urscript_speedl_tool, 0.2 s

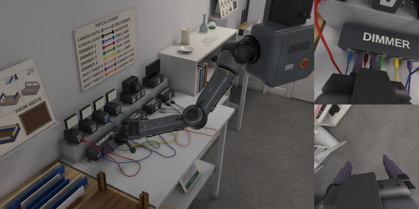R 807 950 2074, 0 100 0, 88 0 47, 94. L -259 1087 1368, -55 76 34, 53 0 85, 24. Base. Camera 1126, 0 51 86, 100 0 0

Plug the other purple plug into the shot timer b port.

speedl(in_tool([0.000, 0.000, 0.000, 0.00, 0.00, 0.00]), a=5) # right
rq_move(0) # right
speedl(in_tool([0.043, 0.001, -0.070, 0.00, 0.00, 0.00]), a=5) # left
rq_move(190) # left
set_base([0.000, 0.000, 0.00])
